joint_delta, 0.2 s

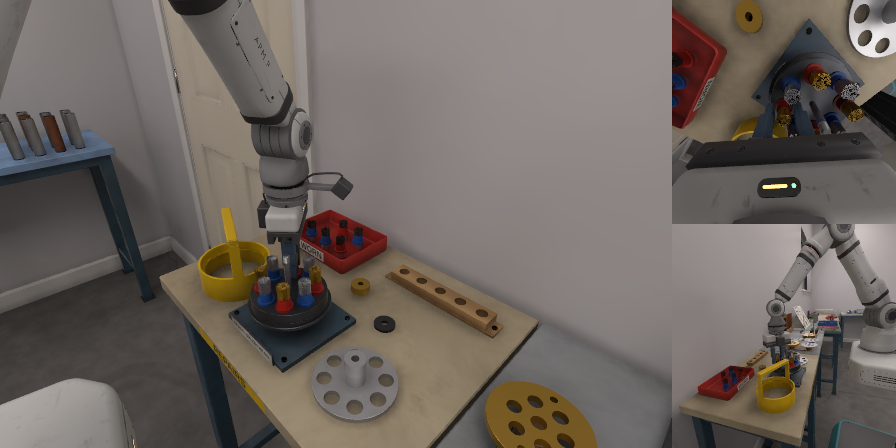R joints -37 30 114 0 36 72, 445 290 885, 0 0 -100, -58 -81 0, 27. Torso joints 486. Base. Camera 227 -193 1243, 47 74 -47, 84 -54 -1

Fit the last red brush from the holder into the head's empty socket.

R500500500500500500504 B500500500
